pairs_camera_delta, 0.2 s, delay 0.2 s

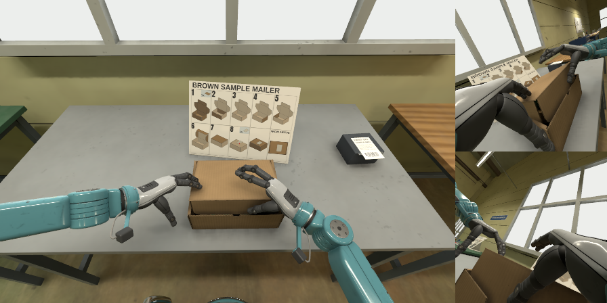R 49 109 534, -79 5 61, -26 -93 -26, 96, tips 15 -14 122, 21 106 124, 4 106 125. L -115 142 542, 50 57 65, -51 80 -31, 96, tips 15 12 123, 21 -104 124, 4 -108 125. Base. Head 0 48. Camera 1467, 0 -67 -74

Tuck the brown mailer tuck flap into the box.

R: position x=+49 y=-9 z=-50 rotation rx=+0.2 ry=+0.0 rz=-0.1 thumb thumb_x=-1 thumb_y=+2 thumb_z=+0 index index_x=+0 index_y=+0 index_z=+0 middle middle_x=+0 middle_y=+0 middle_z=+0 | L: position x=-2 y=+26 z=+19 rotation rx=-4.7 ry=+1.0 rz=+2.9 grip=-1 thumb thumb_x=+0 thumb_y=+0 thumb_z=+1 index index_x=+0 index_y=+0 index_z=+1 middle middle_x=+0 middle_y=+3 middle_z=+0
